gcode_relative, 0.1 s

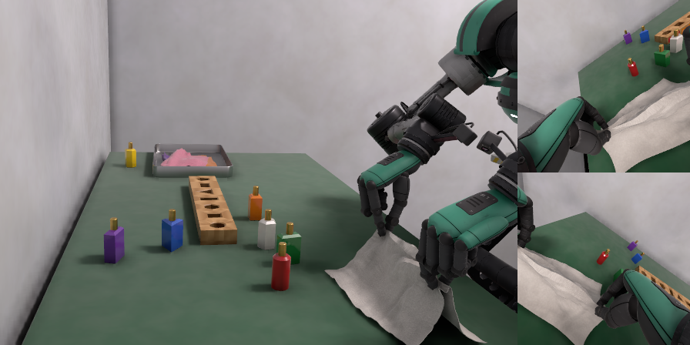R 391 42 81, 1 11 -99, 100 1 1, 0, tips 15 36 125, 18 46 124, 6 45 63, -10 43 56, -22 42 51. L 397 241 82, 2 -10 -99, -100 0 -2, 0, tips 16 -42 122, 17 -56 124, 7 -45 62, -10 -43 56, -22 -42 51. Base. Camera 766 787 370, -20 -95 -24, -98 19 5

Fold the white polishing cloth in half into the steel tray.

T1 G91 G1 X-0.3 Y0.0 Z7.4 A0.1 B-0.2 C-0.2 S0.0
T2 G91 G1 X0.5 Y-0.3 Z7.3 A0.0 B-0.5 C-0.3 S0.0
